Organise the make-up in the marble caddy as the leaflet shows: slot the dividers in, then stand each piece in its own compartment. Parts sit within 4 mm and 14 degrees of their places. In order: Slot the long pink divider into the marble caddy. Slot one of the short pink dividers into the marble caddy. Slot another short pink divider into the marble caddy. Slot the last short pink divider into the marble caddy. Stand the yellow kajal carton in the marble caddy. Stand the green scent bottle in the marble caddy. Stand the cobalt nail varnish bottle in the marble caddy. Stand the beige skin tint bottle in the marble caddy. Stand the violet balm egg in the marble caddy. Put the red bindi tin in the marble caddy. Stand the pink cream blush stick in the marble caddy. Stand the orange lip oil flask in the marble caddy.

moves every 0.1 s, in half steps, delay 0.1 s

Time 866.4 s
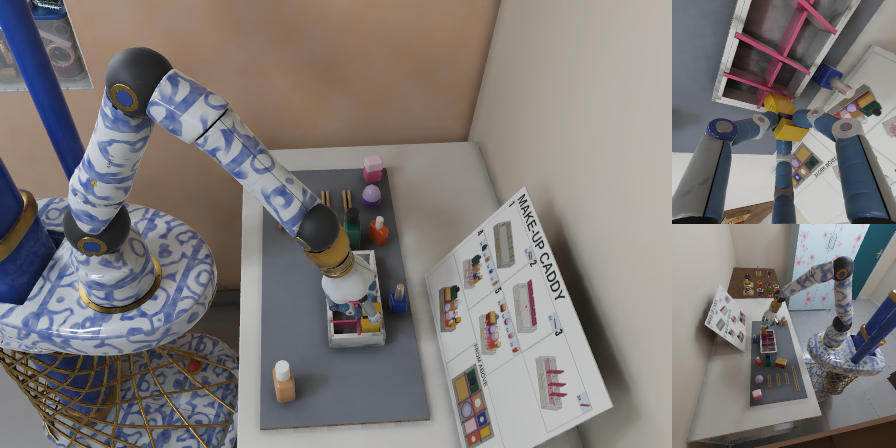C549 R518739400535593502593464504019t500484646i517510646m485509646e434631423

hold
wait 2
Rt500505498i491497496m509497496
R500500500500502500500t500502500i497499499m503499499
Rt500499500i501500500m499500500
Rt500499500i501501500m499501500
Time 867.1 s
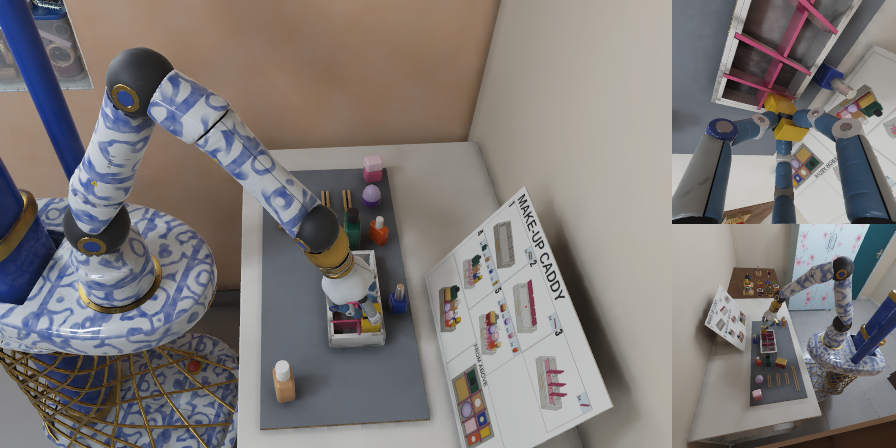C549 R518739400536593502593464503020t500484646i517510646m484509647e435632423

R500498500t500498500i501501500m499501500
R500494500t500497500i502501500m498501500
R498476501t500493500i505503500m495503500
R499454503500498500500t500493500i505503500
R499436515499498498500t500494500i503502500
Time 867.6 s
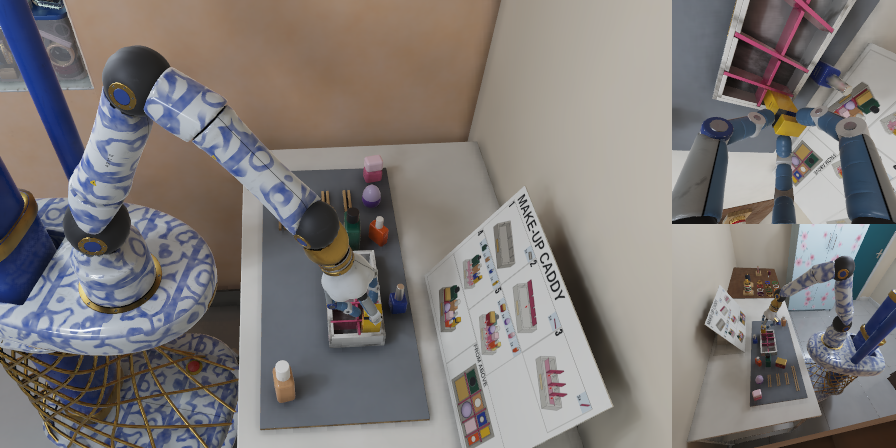C549 R517736400536593502593464503030t500478646i521512646m480511647e434631423

R497428535499498496500
R490446577495496487500
R486470615495496479500i500499500
R487488634499492479500
R488494637506490485500
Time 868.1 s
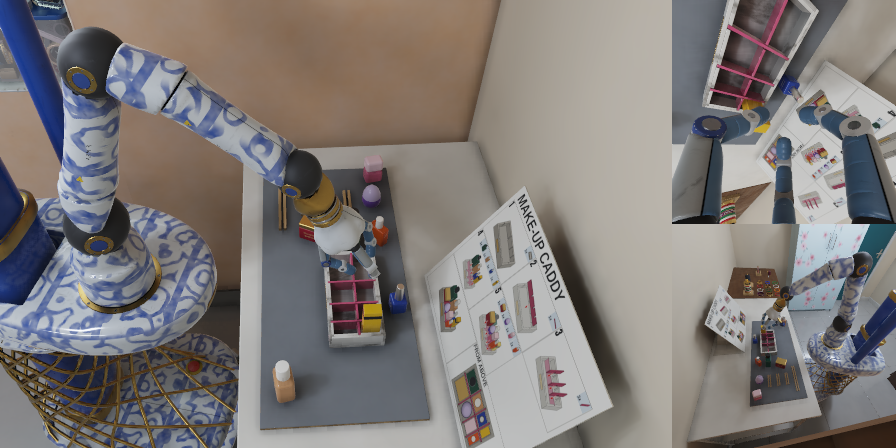C549 R515723418546589500589454507036t500474646i523513646m478513647e419626426

R487500635507490502500
R488502631506490517500
R491506617501492521500
R493512597498494518500
R494520570498496511500
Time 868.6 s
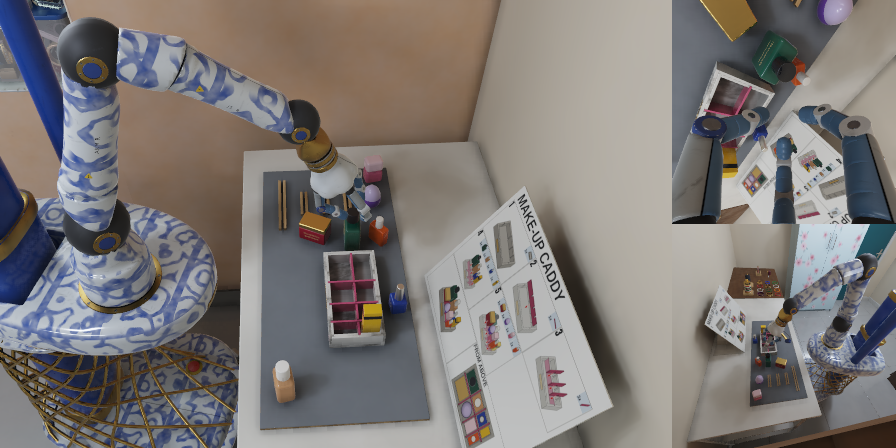C549 R512724453538592505591461513036t500474646i523513646m478513647e419626434

R495524542500496506500
R498516518
hold
R500500500
R500500500
R500502500
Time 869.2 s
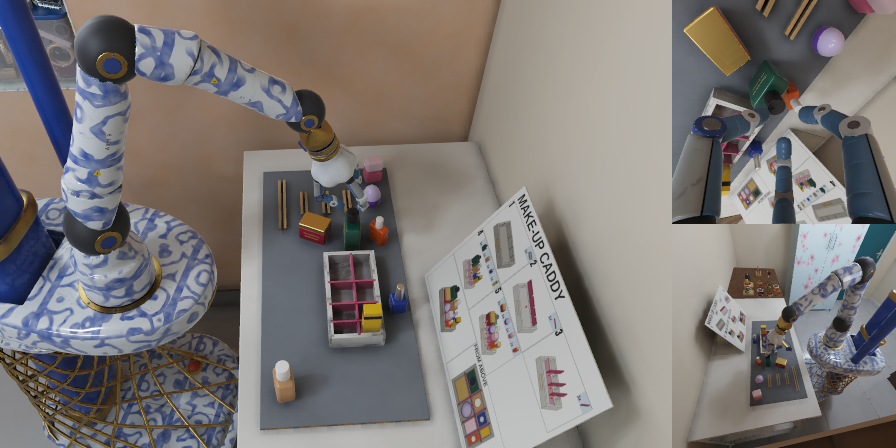C549 R511727458535593506592464515036t500474646i523513646m478513647e421628436

R500514500500498500500
R500530500500494500500
R500540500
R499542498
R498532501e514508516
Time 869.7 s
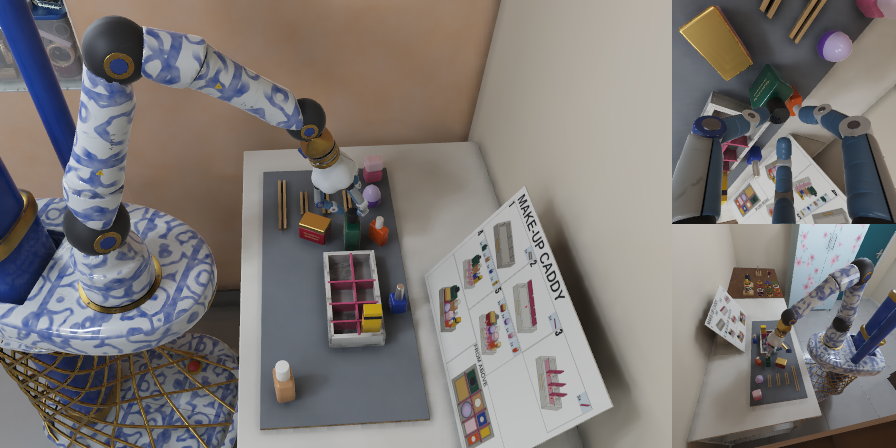C549 R511733458535593507592464517036t500474646i523513646m478513647e424629438

R498522501
R500510500
hold
R500500500
hold
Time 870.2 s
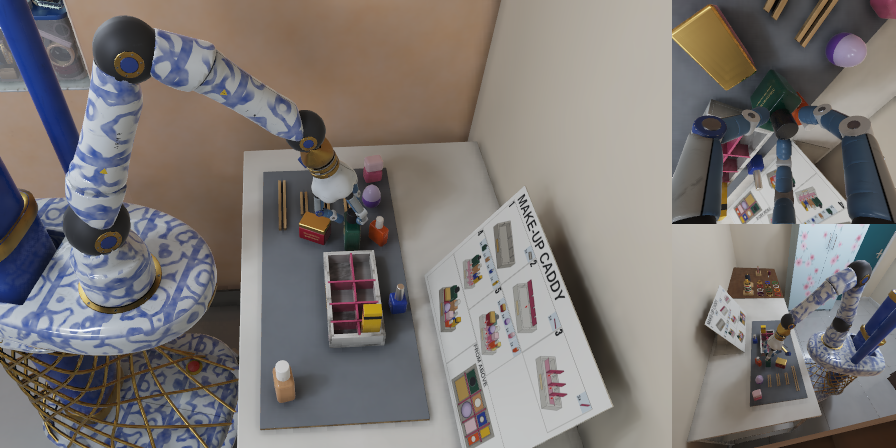C549 R511738459535593507592464517036t500474646i523513646m478513647e426630440

Rt500502500i498499500m503498499
Rt500505500i496498500m505497499
Rm505497500
Rt500504500i496498500m504498500
Rt500504500i496498500m499500500
Rt500504500i496498500
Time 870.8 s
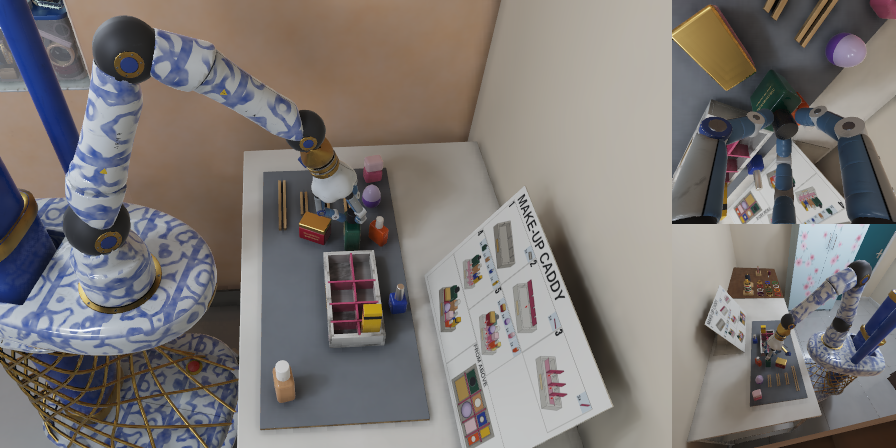C549 R511738459535593507592464517026t500479646i519511646m482511647e426630440

Rt500505500i496498500
Rt500502499i497498499m504498499
Rt500506497i491494495m511494496
R500498500t500510494i485491491m517491492
R500494500t500510495i487492492m514493493
R500482500t500508496i489494494m510495495
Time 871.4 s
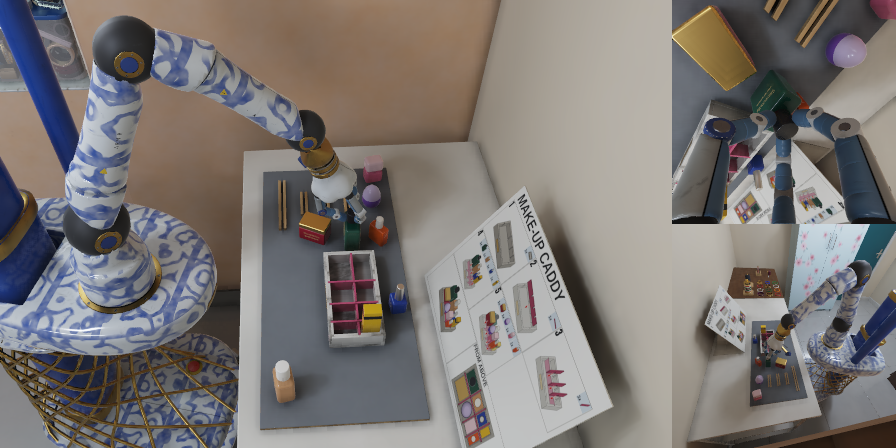C549 R511738459535593507592464517022t500482646i517509646m483509646e426630440

R501468497499498503500i490495495
R504446488499498504500
R505430473498498507500i489495494m511495495
R512434443498496507500t500510496i487493494m513494494
R520452417499494509500t500511495i486492493m514493493
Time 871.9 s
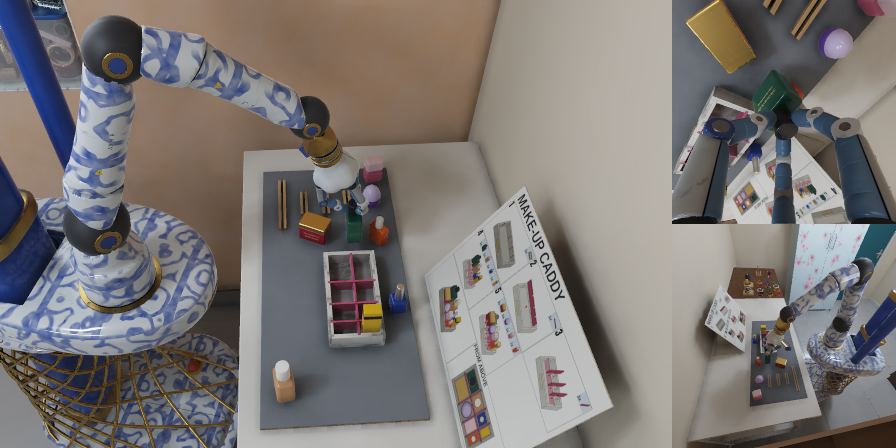C549 R512728456533594507592467519021t500482646i517508646m483509646e423628437

R523480407499496509500i485492492m515492492
R521504419498498507500
R513520445498498505500
R507524470
R502516489
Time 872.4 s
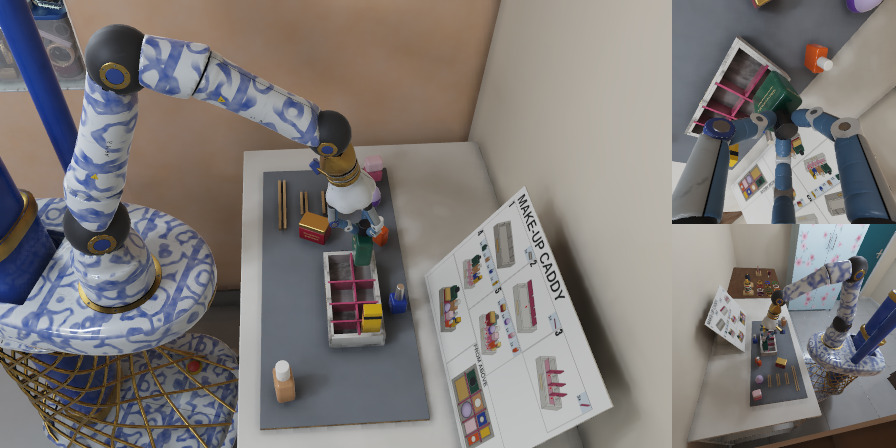C549 R517724437526596507594473522021t500482646i516508646m483509646e427629432

hold
hold
hold
R497502499500504494500
R495508498501506489500
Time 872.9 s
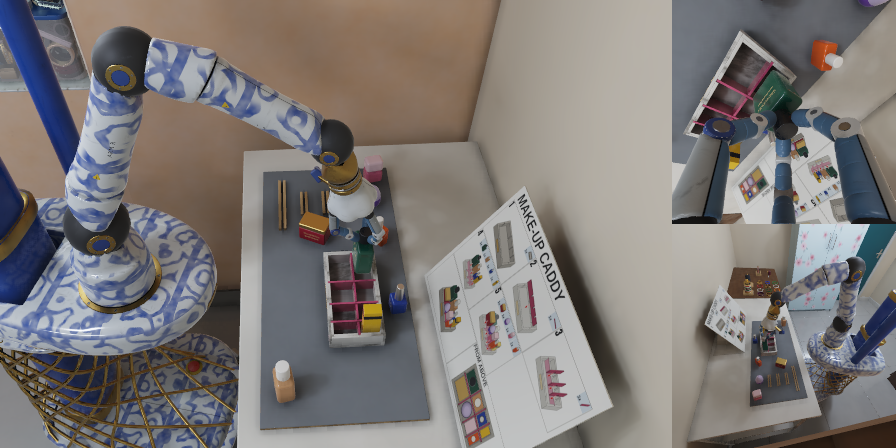C549 R517726436526596507594473523021t500482646i516508646m483509646e428629432

R495514498501504491500
R497518499501502496500
R499524498
R499526498
R500526500
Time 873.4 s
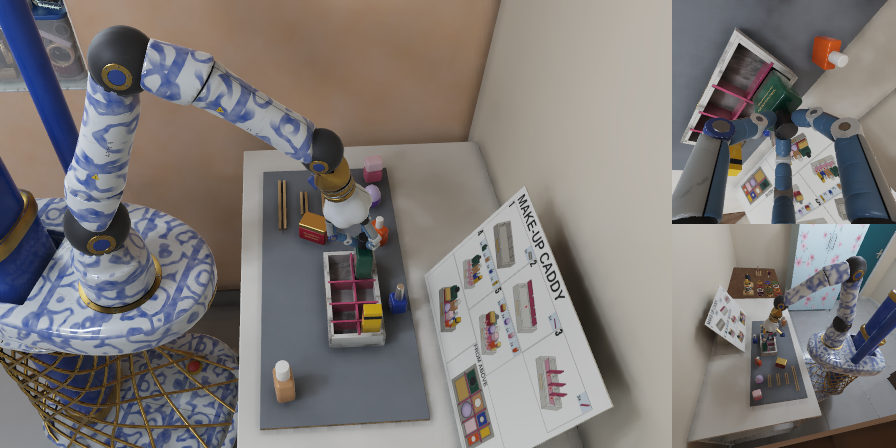C549 R516730435531595506593468520021t500482646i516508646m483509646e427629432

R498522501
R498514501
R500508500
R500504500
hold
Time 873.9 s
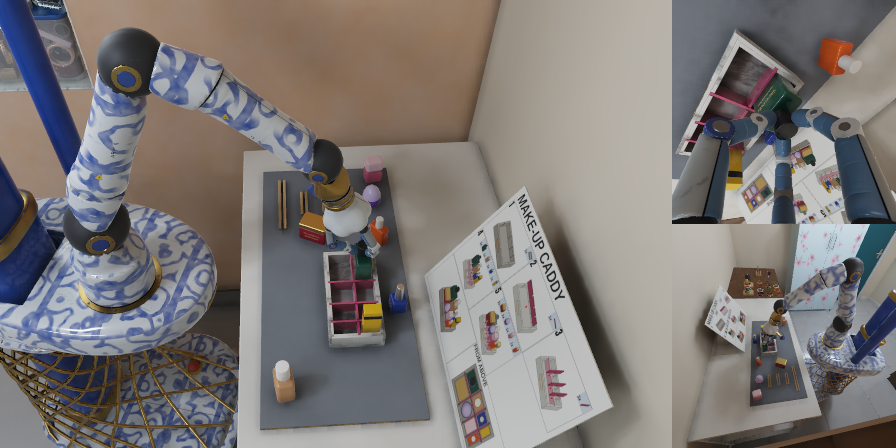C549 R516736435531595506593468520021t500482646i516508646m483509646e430630432

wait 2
R500500500t500509496i489493494m511495495
Rt500503499i496498499m504498499
Rt500499500i501500500m499500500
Rt500499500i501501500m499500500
Rt500498500i501501500m499501500
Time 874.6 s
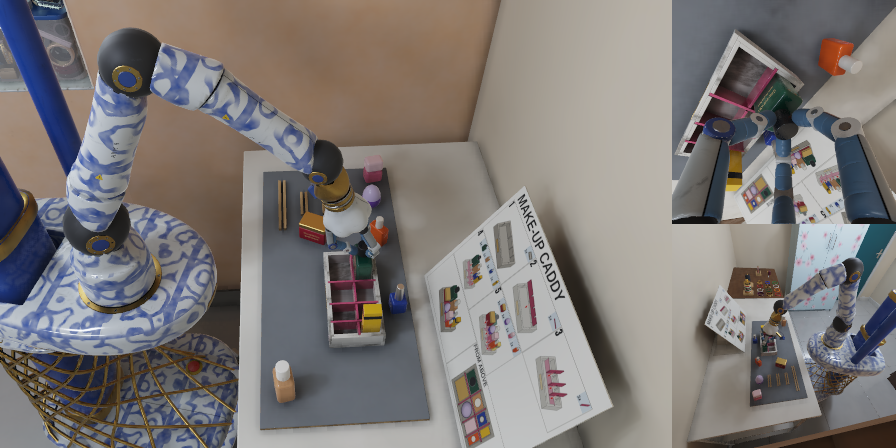C549 R516736435531595506593468520024t500481646i518509646m481510646e430630432

R500496500t500498500i502501500m498501500
R500480500t500494500i504502500m496502500
R502460499i504503500m496503500
R504440494496494501500t500496500m498502500
R514434485491486505500t500498500
R537448460481470513500
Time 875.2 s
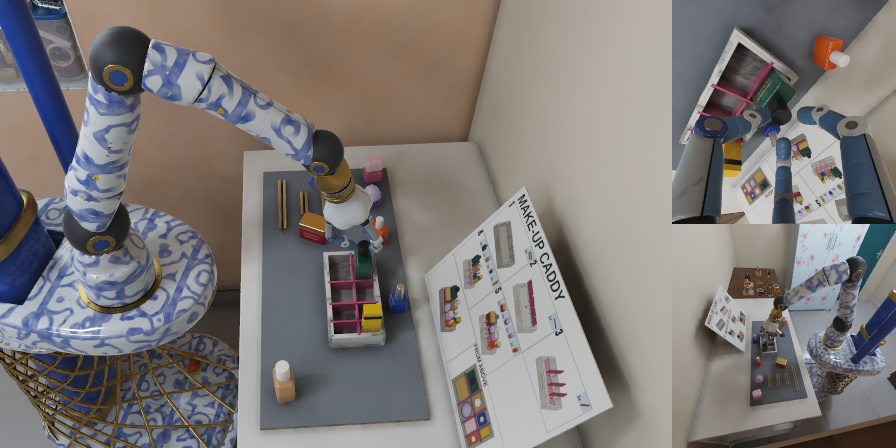C549 R517729435531595506592469521035t500475646i522512646m477513646e427629431

R560472439470456519500
R569502430466446524500
R564522434467444526500
R548544450472450524500e585556509
R531556468479458520500e565548512
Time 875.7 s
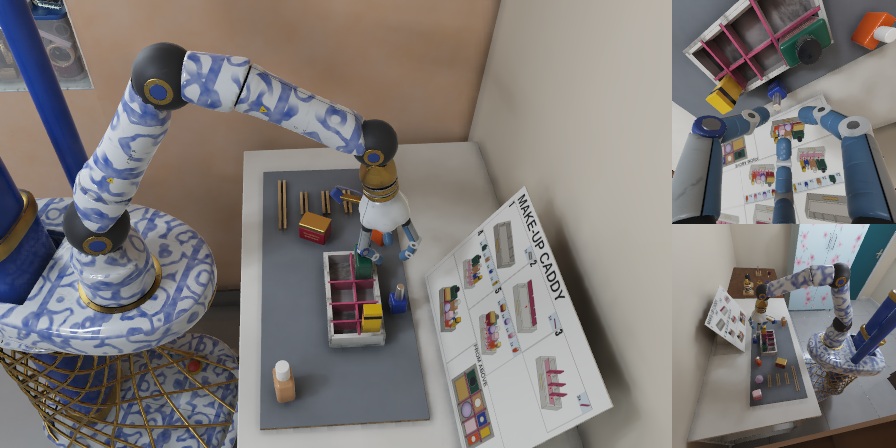C549 R530723421515599492580493560036t500474646i523513646m477513646e443637432

R516554484486470513500
R506542494492482507500
R501524497497492503500
hold
hold
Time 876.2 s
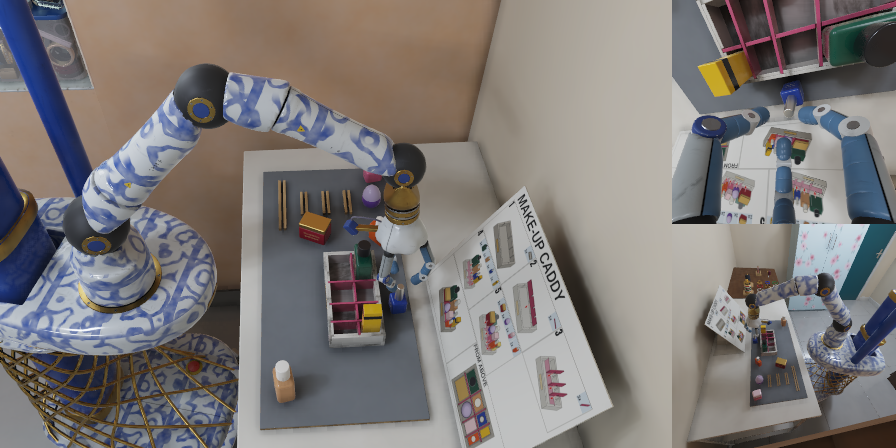C549 R534735416506599484563509577036t500474646i523513646m477513646e454645433

hold
R501512504499512498500t500504500i496498500m504498500
R502524506499522498500
R502532506500518500500t500502500i499499500m501499500
R501530504500508500500t500503499i495497498m505497498
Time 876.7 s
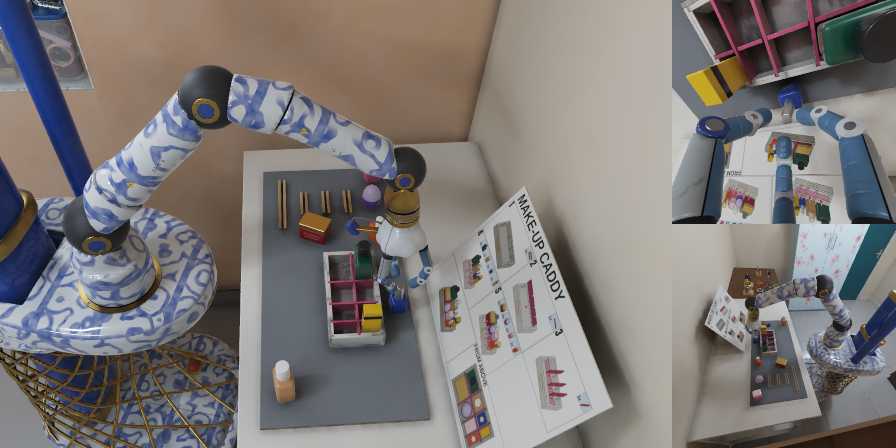C549 R534738416505598483570509571029t500477646i520511646m480511646e455646434

R501524502t500501500i499499500m501499500
R500518500t500503499i496498498m504498498
Rt500507498i492496497m508495497
R500502500t500500501i501501501m499501501
Rt500501500i499500500m501499500
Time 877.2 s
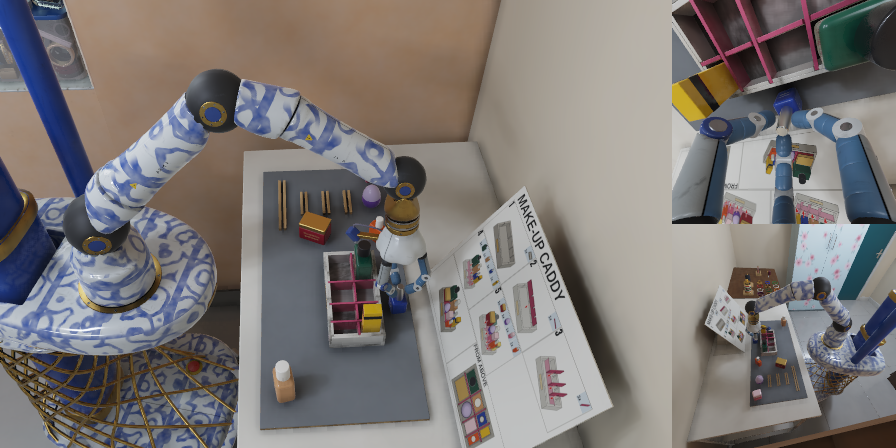C549 R534743416505598483571509570017t500483645i514508644m486508644e457649435

Rt500496502i505503503m495503503
Rt500501501i500500502m500500502
Rt500503501i498499501m502499501
R500500500500502500500t500505500i496498500m505498500
Rt500505500i495497500m505497500
Rt500505500i496497500m505497500
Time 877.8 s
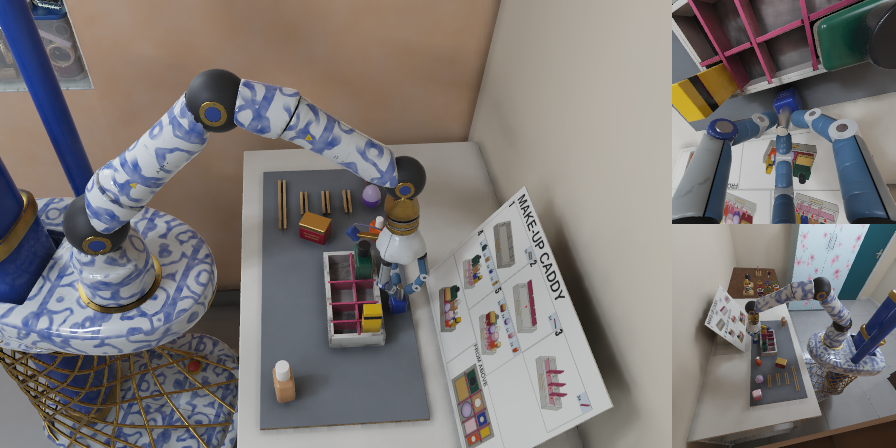C549 R534743417505598483571509569016t500484647i514508647m486508647e457649435

Rt500505500i496497500m501499500
Rt500500499i495497500
R500498500t500503498i496498498m505497497
R500494500t500508496i491495495m512493494
R500484500t500512495i489494493m515492492
